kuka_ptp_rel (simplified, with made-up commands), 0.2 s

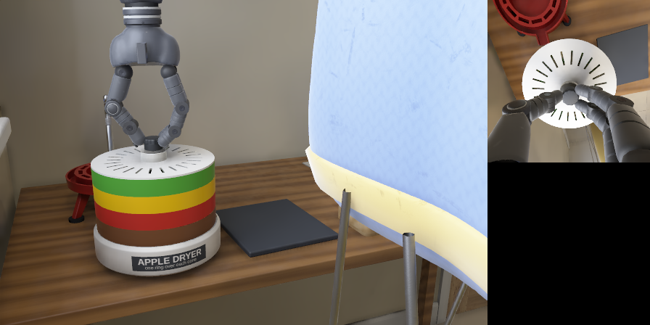R joints 118 -3 -125 107 -49 17 -50, 625 168 219, 0 -1 -100, -38 -92 1, 21, tips 0 -22 176, 15 21 177, -15 23 178. Torso joints 768. Base. Camera -141 389 400, 85 -44 -28, -46 -89 0

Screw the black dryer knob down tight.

PTP_REL {A1 -2.12, A2 1.44, A3 2.26, A4 -0.33, A5 -2.98, A6 -0.89, A7 20.40}
GRIP(5.6)
SET_torso({t1 1.2})
